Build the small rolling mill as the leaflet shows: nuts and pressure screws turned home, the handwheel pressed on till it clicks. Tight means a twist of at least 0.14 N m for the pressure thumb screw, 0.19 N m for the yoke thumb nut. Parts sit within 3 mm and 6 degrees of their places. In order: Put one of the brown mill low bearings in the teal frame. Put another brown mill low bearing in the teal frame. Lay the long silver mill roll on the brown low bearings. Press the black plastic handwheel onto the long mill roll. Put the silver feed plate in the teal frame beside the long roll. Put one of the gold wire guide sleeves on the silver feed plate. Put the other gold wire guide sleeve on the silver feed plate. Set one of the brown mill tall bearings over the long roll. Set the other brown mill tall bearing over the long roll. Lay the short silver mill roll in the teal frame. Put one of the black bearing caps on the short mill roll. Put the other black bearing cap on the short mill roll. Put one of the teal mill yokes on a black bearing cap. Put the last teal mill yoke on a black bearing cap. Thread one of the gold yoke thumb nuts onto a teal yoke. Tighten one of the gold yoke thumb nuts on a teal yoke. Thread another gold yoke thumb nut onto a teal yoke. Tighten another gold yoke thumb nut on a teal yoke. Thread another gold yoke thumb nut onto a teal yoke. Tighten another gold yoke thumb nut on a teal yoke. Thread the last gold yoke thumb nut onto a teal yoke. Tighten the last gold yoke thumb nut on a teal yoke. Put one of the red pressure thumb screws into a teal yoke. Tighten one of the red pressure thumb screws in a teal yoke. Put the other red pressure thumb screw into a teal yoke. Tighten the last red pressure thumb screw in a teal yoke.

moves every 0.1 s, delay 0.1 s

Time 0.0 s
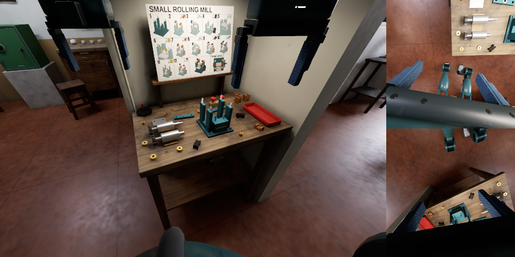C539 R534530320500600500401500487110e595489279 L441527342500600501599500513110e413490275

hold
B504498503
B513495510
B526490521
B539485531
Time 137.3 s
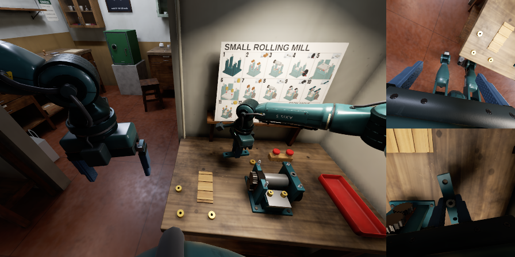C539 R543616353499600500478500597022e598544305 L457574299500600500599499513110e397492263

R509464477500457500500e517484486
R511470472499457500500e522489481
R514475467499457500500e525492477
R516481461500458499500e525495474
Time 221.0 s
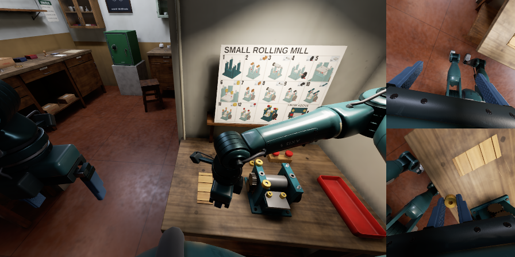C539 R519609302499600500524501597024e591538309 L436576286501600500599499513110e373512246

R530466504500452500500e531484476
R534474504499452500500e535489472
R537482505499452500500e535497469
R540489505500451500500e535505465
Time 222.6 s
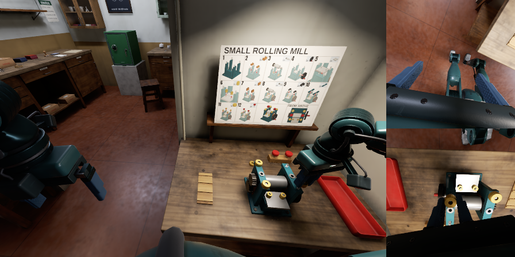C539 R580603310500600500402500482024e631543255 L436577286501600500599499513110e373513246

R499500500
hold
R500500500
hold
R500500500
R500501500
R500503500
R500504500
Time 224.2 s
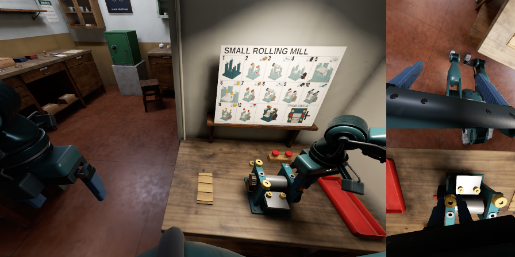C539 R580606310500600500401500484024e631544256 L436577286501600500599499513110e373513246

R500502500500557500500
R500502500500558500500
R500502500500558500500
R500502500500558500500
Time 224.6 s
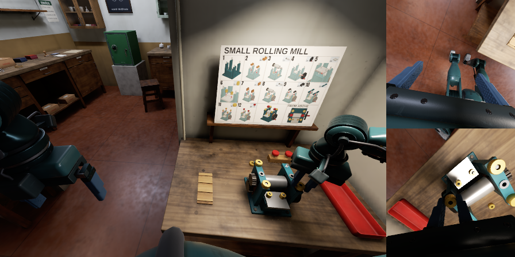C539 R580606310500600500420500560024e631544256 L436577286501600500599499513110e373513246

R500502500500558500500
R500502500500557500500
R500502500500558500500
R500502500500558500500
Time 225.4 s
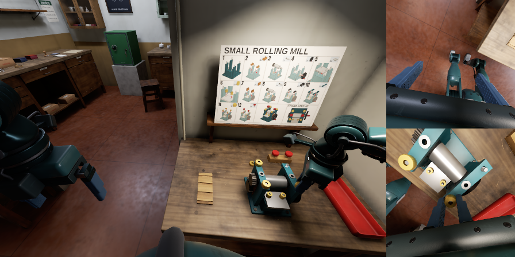C539 R580607310500600500567500574024e631544256 L436577286501600500599499513110e373513246

R500502500500557500500
R500502500500558500500
R500502500500558500500
R500502500500557500500
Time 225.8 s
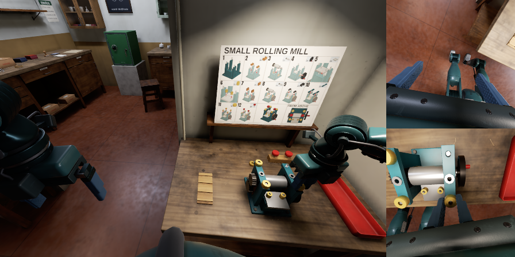C539 R580607310500600500600500501024e631544256 L436577286501600500599499513110e373513246

R500502500500558500500
R500502500500558500500
R500502500500558500500
R500502500500558500500
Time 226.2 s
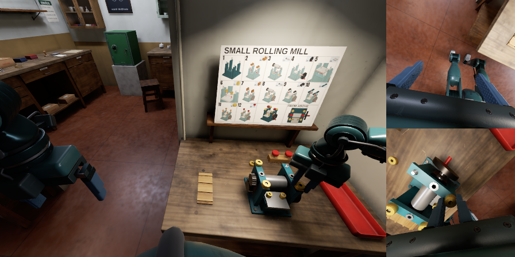C539 R580607310500600500568500427024e631544256 L436577286501600500599499513110e373513246

R500502500500558500500
R500502500500558500500
R500502500500558500500
R500502500500554500500
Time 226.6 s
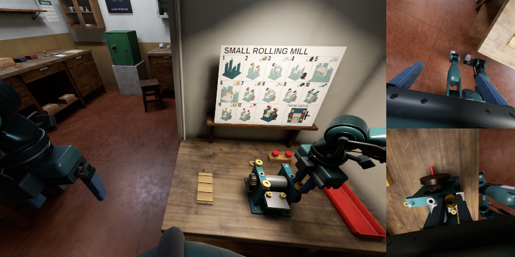C539 R580607310500600500492500400024e631544256 L436577286501600500599499513110e373513246

R500502500500534500500
R500502500500513500500
R500502500500503500500
hold
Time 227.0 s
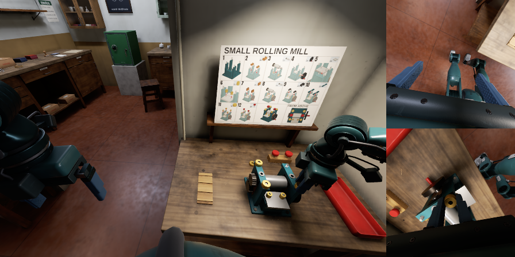C539 R580607310500600500453500412024e631544256 L436577286501600500599499513110e373513246

hold
R500500500
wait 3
R500500500500500500510
R500500500500500500509
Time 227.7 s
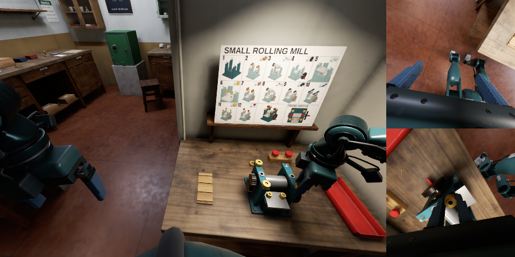C539 R580607310500600500453500412025e631544256 L436577286500600500599499513110e373513246

hold
hold
R500500500500499500500
R500501500500481500500
R500502500500458500500
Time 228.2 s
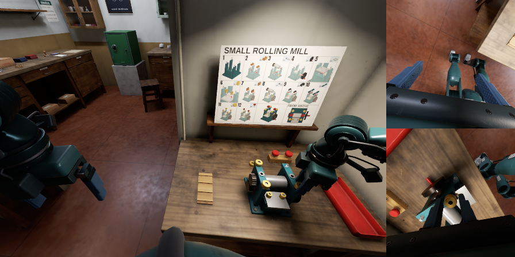C539 R580607310500600500456500410033e631544256 L436577286500600500599499513110e373513246

R500502500500445500500
R500501500500443500500
R500500500500442500500
R500500501500442500500
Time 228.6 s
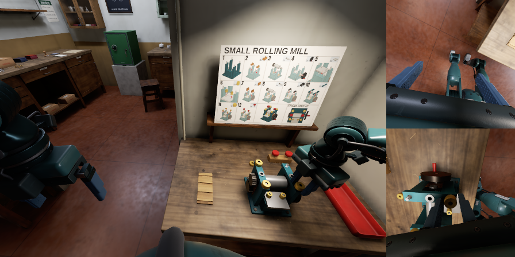C539 R580607310500600500531500405033e631544256 L436577286500600500599499513110e373513246

R500500500500441500500
R500500500500441500500
R500500500500442500500
R500500500500442500500
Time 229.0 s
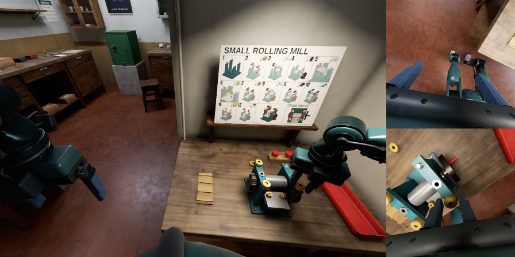C539 R580607310500600500592500460033e631544256 L436577286500600500599499513110e373513246

R500500500500441500500
R500500500500442500500
R500500500500442500500
R500500500500442501500
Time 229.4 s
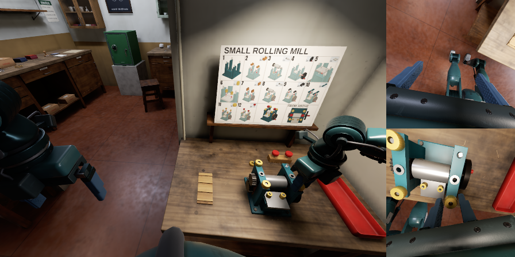C539 R580607310501600500591500542033e631544256 L436577286500600500599499513110e373513246

R500500500500441501500
R501500500500442500500
R500500500500442500500
R500500500500442500500
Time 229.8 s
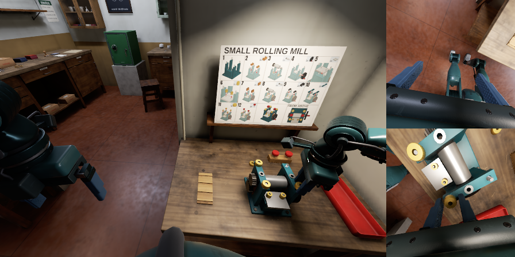C539 R580607310500600500529500596033e631544256 L436577286500600500599499513110e373513246

R500500500500441500500
R500500500500442500500
R500500500500442500500
R500500500500442500500
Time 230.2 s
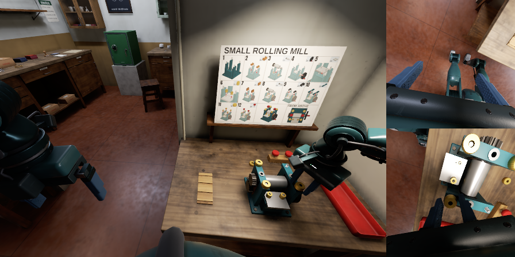C539 R580607310500600500447500585033e631544256 L436577286500600500599499513110e373513246

R500500500500441500500
R500500500500442500500
R500500500500442500500
R500500500500443500468
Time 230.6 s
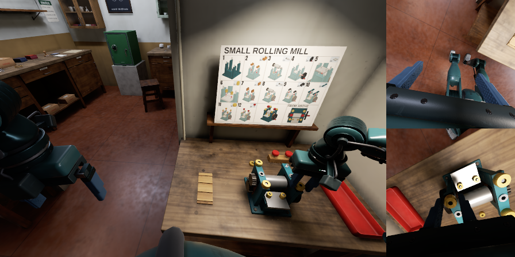C539 R580607310500600500401500517033e631544256 L436577286500600500599499513110e373513246

R500500500500460500500
R500500500499483500500
hold
R500500500500502500500
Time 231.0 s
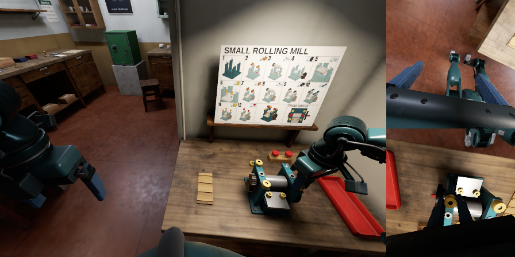C539 R580607310500600499404500471024e631544256 L436577286501600500599499513110e373513246

R500500500500519500500
R500500500500541500500
R500500500500555500500
R500500500500558500500
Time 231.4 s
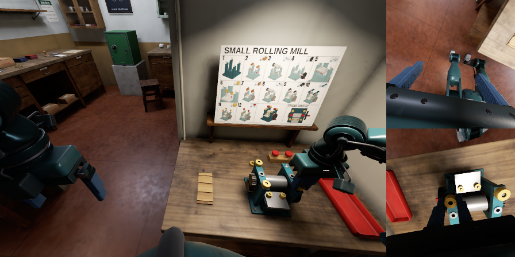C539 R580607310500600500400500509024e631544256 L436577286500600500599499513110e373513246

R500500500500559500500
R500500500500558499500
R500500500500558499500
R500500500500558500500
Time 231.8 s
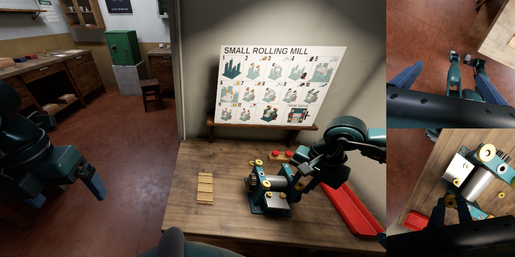C539 R580607310500600500441500580024e631544256 L436577286500600500599500513110e373513246

R500500500500559500500
R500500500500559500500
R500500500500559500500
R500500500500559500500
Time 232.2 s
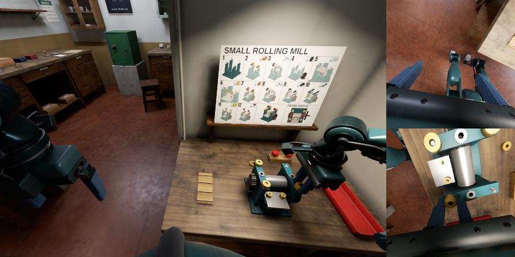C539 R580607310500600500521500598024e631544256 L436577286500600500599499513110e373513246

R500500500500559500500
R500500500500558500500
R500500501500558500500
R500500501500558500500
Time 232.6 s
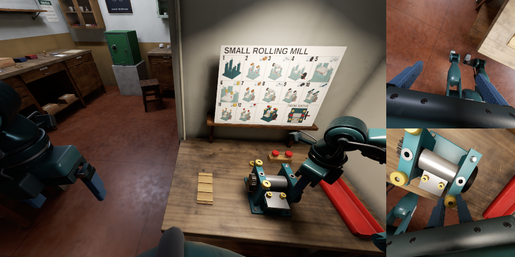C539 R580607310500600500587500549024e631544256 L436577286501600500599499513110e373513246

R500500501500559500500
R500500501500559500500
R500500501500558500500
R500500501500559500500
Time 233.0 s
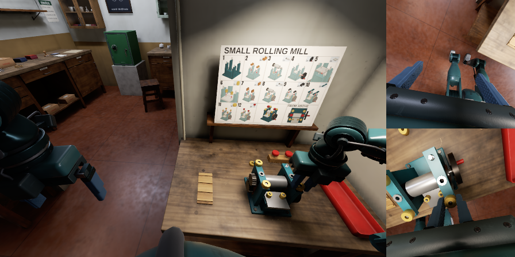C539 R580607310500600500594500467024e631544256 L436577286501600500599499513110e373513246

R500500501500558500500
R500500501500558500500
R500500501500559500500
R501500500500559500500
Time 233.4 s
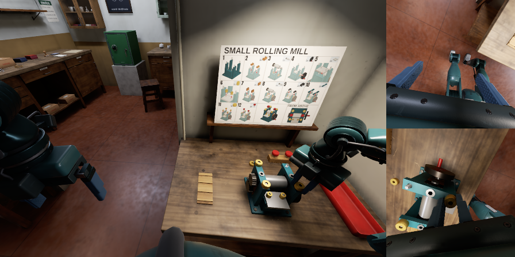C539 R580607310500600500538500408024e631544256 L436577286501600500599499513110e373513246

R501501500500559500500
R501501500499557500500
R501500500499539500500
R500500500500517500500
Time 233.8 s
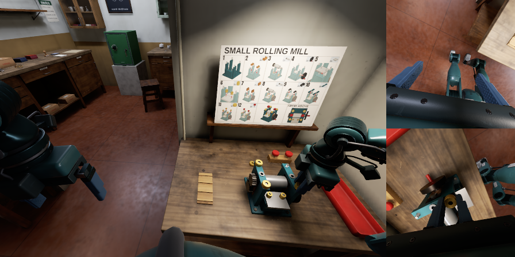C539 R580607310500600500459500409024e631544256 L436577286501600500599499513110e373513246

hold
hold
R501500500500500500510
R501500500500500500508
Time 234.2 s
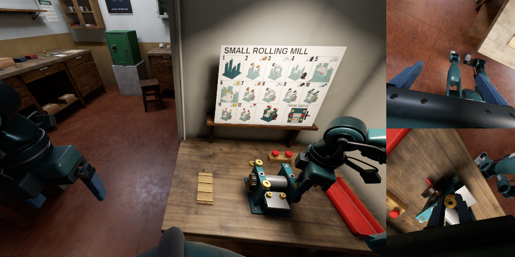C539 R580607310500600500452500412024e631544256 L436577286501600500599499513110e373513246

hold
hold
R499500500500498500500
R499500500500481500500
R500500500500459500500
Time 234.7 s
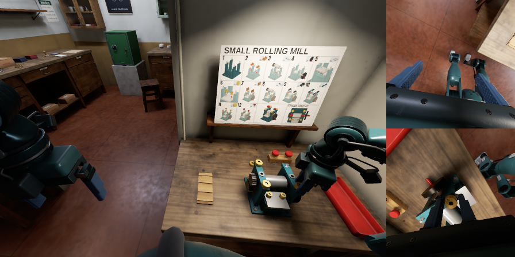C539 R580607310500600500453500412032e631544256 L436577286500600500599499513110e373513246

R501500500500445500500
R501500500500442500500
R500499500500442500500
R500499500500442500500
